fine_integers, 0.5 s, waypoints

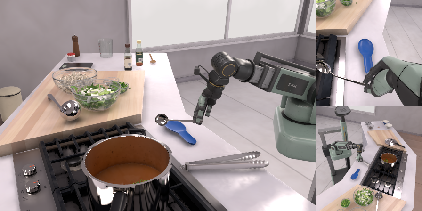R 452 281 139, 16 50 -85, 23 -86 -46, 0, tips 16 42 124, 26 53 125, 5 53 125, -10 44 56. Camera 320 1250 637, 26 -87 -41, -96 -29 1
45175,28128,13879,-26117,-2452,-2894,0,1591,4224,12417,2587,5276,12521,517,5306,12484,-1014,4367,5556

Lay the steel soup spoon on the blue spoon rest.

47269,23031,8918,-23274,6211,-3164,0,1973,6796,11202,2076,3982,11900,505,4225,11946,-1012,4371,5551
